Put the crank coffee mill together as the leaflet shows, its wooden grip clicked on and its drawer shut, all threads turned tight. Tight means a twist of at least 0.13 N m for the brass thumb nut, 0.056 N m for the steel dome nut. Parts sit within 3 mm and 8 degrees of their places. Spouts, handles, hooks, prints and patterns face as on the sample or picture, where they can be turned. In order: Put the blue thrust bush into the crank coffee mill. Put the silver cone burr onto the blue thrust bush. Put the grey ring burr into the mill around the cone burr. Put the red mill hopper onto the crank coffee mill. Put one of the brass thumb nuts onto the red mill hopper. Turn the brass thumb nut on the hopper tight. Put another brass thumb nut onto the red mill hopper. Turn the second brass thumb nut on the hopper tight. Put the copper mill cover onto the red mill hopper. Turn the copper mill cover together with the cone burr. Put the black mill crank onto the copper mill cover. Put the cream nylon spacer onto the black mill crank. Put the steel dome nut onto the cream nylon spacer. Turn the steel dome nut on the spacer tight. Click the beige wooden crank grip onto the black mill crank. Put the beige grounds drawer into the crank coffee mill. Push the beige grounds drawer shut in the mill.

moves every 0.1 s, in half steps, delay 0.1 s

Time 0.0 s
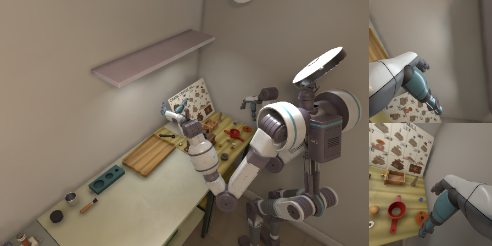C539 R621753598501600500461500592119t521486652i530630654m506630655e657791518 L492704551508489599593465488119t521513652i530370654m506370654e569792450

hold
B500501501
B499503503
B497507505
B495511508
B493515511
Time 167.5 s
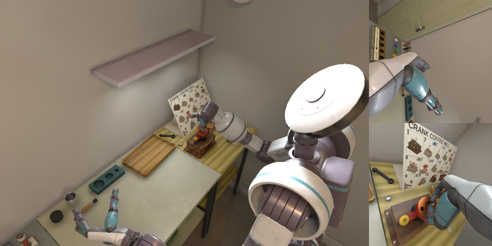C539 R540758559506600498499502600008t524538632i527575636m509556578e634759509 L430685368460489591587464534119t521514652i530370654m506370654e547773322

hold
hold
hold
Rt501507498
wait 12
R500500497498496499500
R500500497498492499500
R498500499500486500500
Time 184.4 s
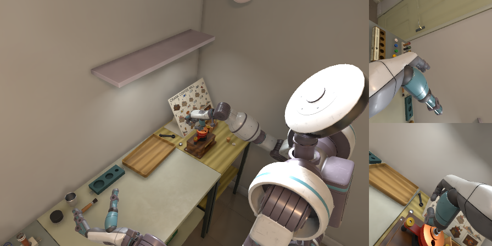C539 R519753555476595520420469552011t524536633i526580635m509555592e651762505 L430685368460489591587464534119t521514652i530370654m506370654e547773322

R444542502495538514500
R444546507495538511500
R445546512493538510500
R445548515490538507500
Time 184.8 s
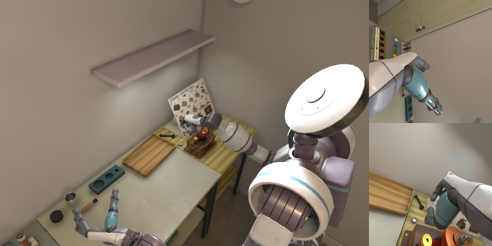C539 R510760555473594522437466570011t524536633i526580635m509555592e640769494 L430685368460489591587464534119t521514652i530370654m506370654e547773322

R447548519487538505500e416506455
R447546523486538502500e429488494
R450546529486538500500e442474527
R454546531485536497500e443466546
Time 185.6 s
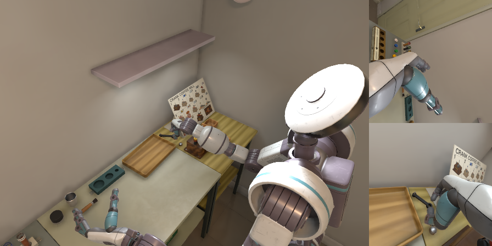C539 R489779567482597514485484598011t524536633i526580635m509555592e608759498 L430684368460489591587464534119t521514652i530370654m506370654e548773322

R466530535483534490500e422442533
R471528534484532488500e425440530
R478516528488526489500e431446517
R484512523490522490500e441458507
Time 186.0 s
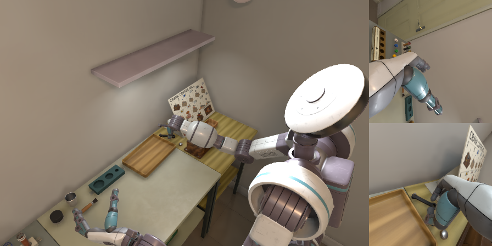C539 R483785574491599505508495600011t524536633i526580635m509555592e593748504 L430685368460489591587464534119t521514652i530370654m506370654e547773322

R489510512492516494500e457472499
R494504508495510497500
hold
R499500502
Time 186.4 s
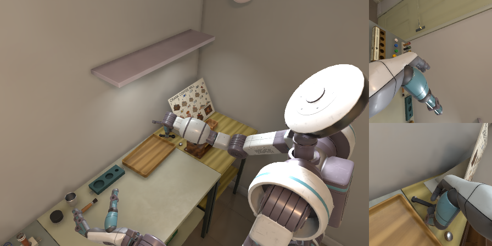C539 R482787576495600501518500598011t524536633i526580635m509555592e587744504 L430685368460489591587464534119t521514652i530370654m506370654e547773322

hold
hold
hold
hold
R501508506
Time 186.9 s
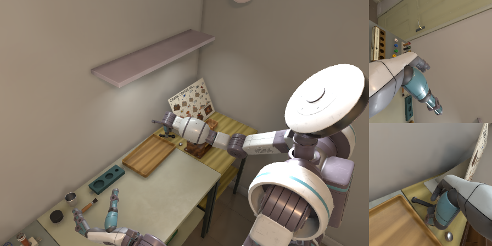C539 R481787576495600501518500598011t524536633i526580635m509555592e586743504 L430685368460489591587464534119t521514652i530370654m506370654e547773322

R504520512
R505534521501500498500
R503544524503500500500
R500540517
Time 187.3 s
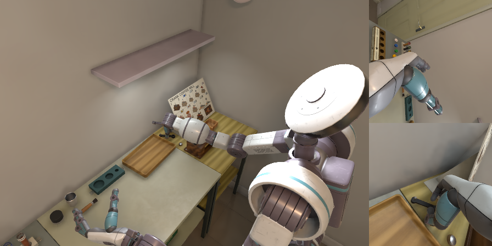C539 R482793580496600502518499598011t524536633i526580635m509555592e586743504 L430685368460489591587464534119t521514652i530370654m506370654e547773322

R500532507
hold
R501506498
hold
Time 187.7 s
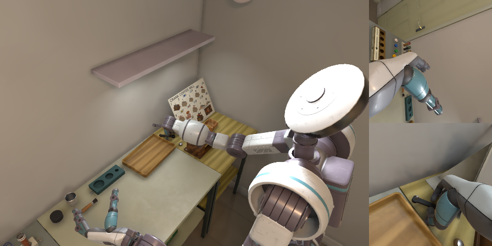C539 R482797581496600502518499598011t524536633i526580635m509555592e585743504 L430685368460489591587464534119t521514652i530370654m506370654e547773322

hold
Rt500501500i500499500
Rt500505500i500495500
hold
Ri501495500
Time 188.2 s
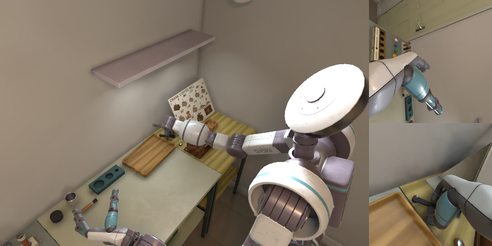C539 R482797581496600502518499598006t524539633i526576635m509555592e585743504 L430685368460489591587464534119t521514652i530370654m506370654e547773322

Rt500502500i501495500
Rt500502500i501495500
Rt500503500i500495500
Rt500501499i500499499
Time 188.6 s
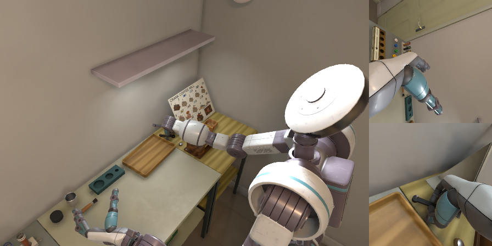C539 R482797581495600502518499598002t524541634i527572636m509555592e585743504 L430685368460489591587464534119t521514652i530370654m506370654e547773322

Rt501505497i501495497m500500497
Rt501510494i502491494m500499496
Rt501511495i502490495
R500498500t501512496i502489495m500500496
Rm500500496
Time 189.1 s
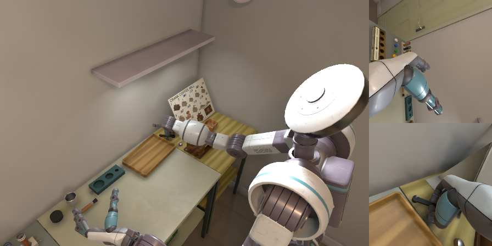C539 R482797581496600502518499598000t524543632i528571635m509554588e585743504 L430685368460489591587464534119t521514652i530370654m506370654e547773322

Ri502489495m500500496
Rt502511495m500500496
R500498500m500500496
R500490500
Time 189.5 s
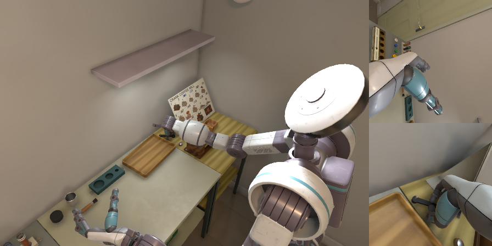C539 R482797581496600502518499598000t524543633i528571635m509554583e585743504 L430685368460489591587464534119t521514652i530370654m506370654e547773322

R501478498i501488494m500500497
R505462486
R510450473500498500500m500501498
R513450465503494502500
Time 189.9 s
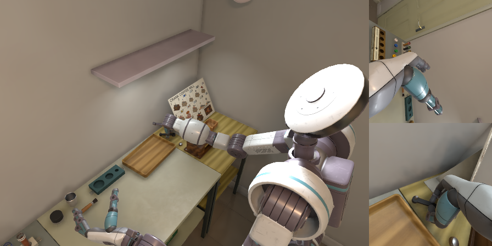C539 R483790578495600502517499598000t524543633i527571635m509554580e588745504 L430685368460489591587464534119t521514652i530370654m506370654e547773322

R514458466505490506500
R519468469510484510500e564536503
R525468476514478515500
R532462472517472514500
